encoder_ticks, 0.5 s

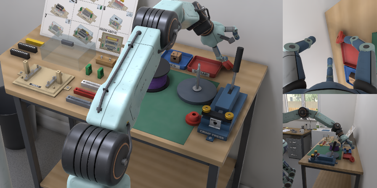R joints 19 59 52 -42 30 -96, 728 -359 116, 44 -54 -72, -15 75 -65, 84, tips 0 -50 147, 43 25 146, -43 25 147. Torso joints 283. Base. Camera -693 -142 1024, 78 5 -63, 6 -100 0
2269,2716,2643,1572,2387,957,84,0,-50,147,43,25,146,-43,25,147,283,0,0,2048

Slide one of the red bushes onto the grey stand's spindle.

2293,2749,2642,1518,2300,854,84,0,-51,147,44,25,146,-43,25,147,283,0,0,2048
